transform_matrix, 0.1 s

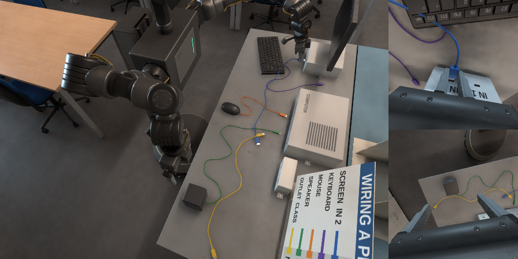R 349 -540 1176, 0 0 -100, 0 100 0, 110. L 656 375 902, 28 -1 -96, 0 100 -1, 20. Base. Camera 565 -775 1868, -27 46 -85, 92 37 -10
right matrix: -1.000 0.000 0.000 0.349 0.000 1.000 0.000 -0.540 0.000 0.000 -1.000 1.176; gripper: 0.110
left matrix: -0.960 0.001 0.279 0.656 -0.001 1.000 -0.009 0.375 -0.279 -0.009 -0.960 0.902; gripper: 0.020
base: 0.000 0.000 0.000

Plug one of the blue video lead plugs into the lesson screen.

left matrix: -0.963 -0.001 0.271 0.662 -0.003 1.000 -0.009 0.376 -0.271 -0.010 -0.963 0.902; gripper: 0.000
